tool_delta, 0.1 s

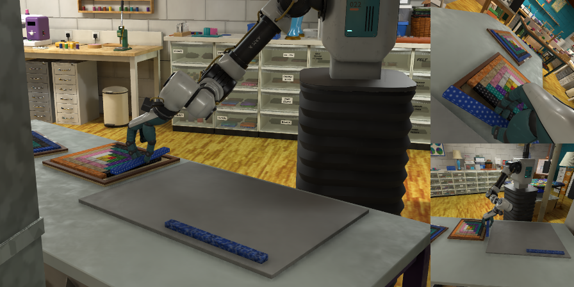R -191 419 1367, -6 100 4, -83 -7 55, 18, tips 15 30 125, 25 62 126, 6 63 125, -10 42 58, -22 41 53. Base. Camera 1316, 0 27 96, 100 0 0

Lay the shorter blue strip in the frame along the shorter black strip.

R491519508500499511486t501509498i498495499m500497499r500500500l500500500 B500500500
